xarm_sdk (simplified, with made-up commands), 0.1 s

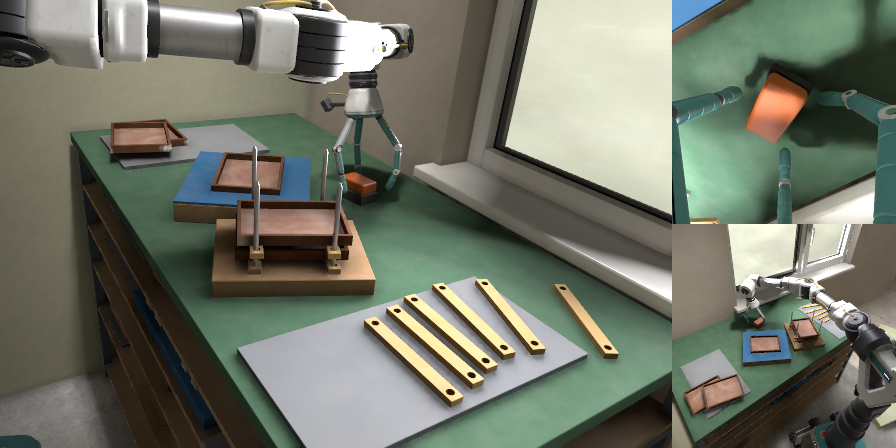R 382 -756 831, -22 -8 -97, 53 -85 -4, 95, tips 0 -61 199, 42 26 199, -42 26 199. Base. Camera -730 -481 1290, 88 -17 -44, -15 -98 8
arm.set_servo_cartesian([381.8, -755.6, 831.1, -177.4, 13.1, 32.6])
arm.set_gripper_position(459)
arm.move_thumb(0.0, -61.5, 199.4)
arm.move_index(42.4, 26.1, 199.1)
arm.move_middle(-42.4, 25.9, 199.5)
base.move(0.0, 0.0, 0.0)

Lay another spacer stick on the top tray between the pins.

arm.set_servo_cartesian([381.6, -755.6, 833.3, -177.4, 13.2, 32.6])
arm.set_gripper_position(464)
arm.move_thumb(0.0, -59.0, 199.3)
arm.move_index(44.6, 26.2, 199.7)
arm.move_middle(-45.4, 25.9, 199.5)
base.move(-0.1, 0.1, 0.0)
